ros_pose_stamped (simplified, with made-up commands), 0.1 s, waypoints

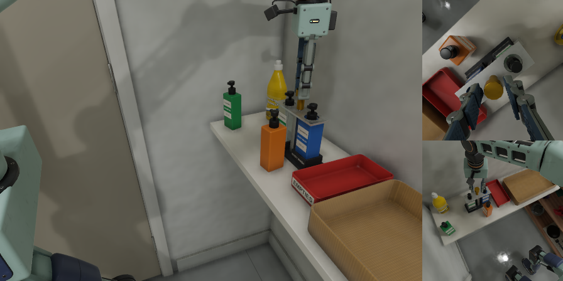R 676 103 193, 0 0 -100, 54 84 0, 38. Camera 213 -367 421, 36 79 -50, 89 -44 -6
pose: {position: {x: 0.6761, y: 0.1027, z: 0.1929}, orientation: {x: 0.281, y: 0.960, z: 0.000, w: 0.001}}
gripper: {position: 0.0383}

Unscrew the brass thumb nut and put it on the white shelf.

pose: {position: {x: 0.6759, y: 0.1035, z: 0.1921}, orientation: {x: 0.593, y: 0.805, z: 0.000, w: 0.001}}
